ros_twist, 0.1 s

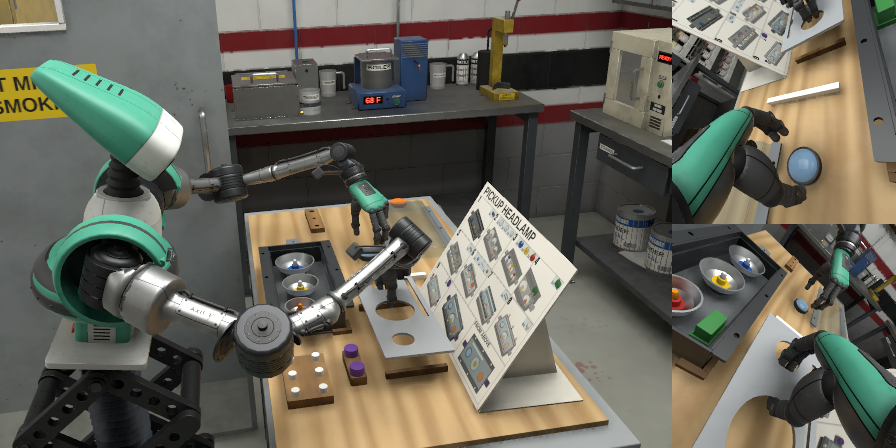R 573 -94 84, 1 10 -100, 0 100 10, 40, tips 15 20 124, 24 74 125, 7 76 125, -10 43 56, -22 42 51. L 597 227 75, 1 0 -100, -51 86 -1, 69, tips 15 -5 125, 23 -89 126, 6 -89 125, -10 -40 66, -22 -39 60. Base. Camera 293 -1270 773, 14 91 -40, 99 -16 -3

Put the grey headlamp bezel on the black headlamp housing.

right_twist: {linear: {x: -0.150, y: 0.172, z: 0.060}, angular: {x: 0.00, y: 0.00, z: 0.00}}
right_gripper: {position: 0.025}
right_thumb: {thumb_x: 0.000, thumb_y: 0.000, thumb_z: 0.000}
right_index: {index_x: 0.000, index_y: 0.000, index_z: 0.000}
right_middle: {middle_x: 0.000, middle_y: 0.000, middle_z: 0.000}
right_ring: {ring_x: 0.000, ring_y: 0.000, ring_z: 0.000}
right_little: {little_x: 0.000, little_y: 0.000, little_z: 0.000}
left_twist: {linear: {x: 0.000, y: 0.000, z: 0.000}, angular: {x: 0.00, y: 0.00, z: 0.00}}
left_gripper: {position: 0.069}
left_thumb: {thumb_x: 0.000, thumb_y: 0.000, thumb_z: 0.000}
left_index: {index_x: 0.000, index_y: 0.000, index_z: 0.000}
left_middle: {middle_x: 0.000, middle_y: 0.000, middle_z: 0.000}
left_ring: {ring_x: 0.000, ring_y: 0.000, ring_z: 0.000}
left_little: {little_x: 0.000, little_y: 0.000, little_z: 0.000}
cmd_vel: {linear: {x: 0.000, y: 0.000}, angular: {z: 0.00}}
